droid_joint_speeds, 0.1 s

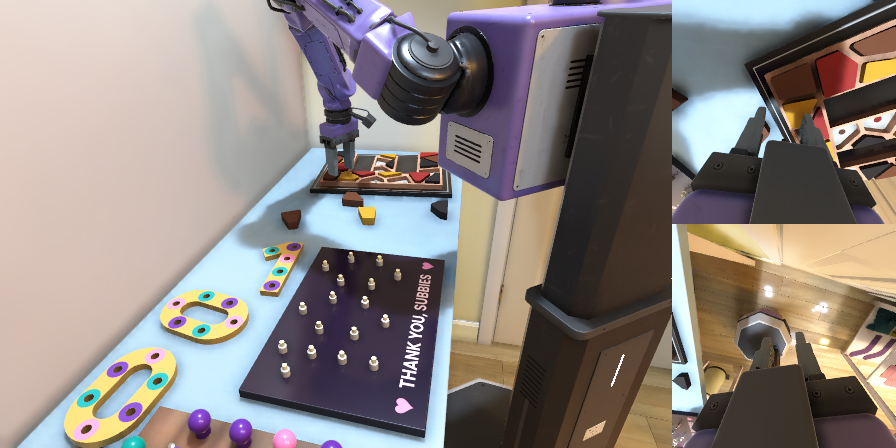R joints 163 0 -21 134 20 -35 -9, 353 -350 143, 0 0 -100, -21 -98 0, 33. L joints 127 23 25 101 -38 -52 79, 506 200 68, 0 0 -100, 41 -91 0, 50. Torso joints 742. Base. Camera -458 569 473, 82 -29 -49, -37 -93 -6

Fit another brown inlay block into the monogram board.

[0.02, -0.01, -0.01, -0.01, 0.00, -0.04, 0.01, 0.65, 0.58, 0.26, -0.70, 0.57, -0.10, 0.36, 0.59, 0.22, -0.010, 0.000, 0.000, 0.00]
